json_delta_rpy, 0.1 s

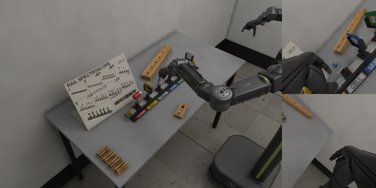R 442 -391 211, 0 1 -100, 100 0 0, 52, tips 13 -4 105, 12 83 105, 6 36 62, -8 34 55, -18 33 50. L 594 382 173, 3 1 -100, -99 12 -2, 13, tips 13 -21 105, 13 -58 105, 6 -37 61, -8 -34 53, -18 -33 48. Base. Camera -27 1262 1113, 48 -52 -71, -73 -68 -1

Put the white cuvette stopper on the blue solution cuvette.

{"left": {"position": {"x": -20.1, "y": 5.2, "z": -13.5}, "rotation": {"roll": 0.2, "pitch": 0.0, "yaw": -2.9}, "ring": {"ring_x": 0.0, "ring_y": 0.0, "ring_z": 1.2}}}
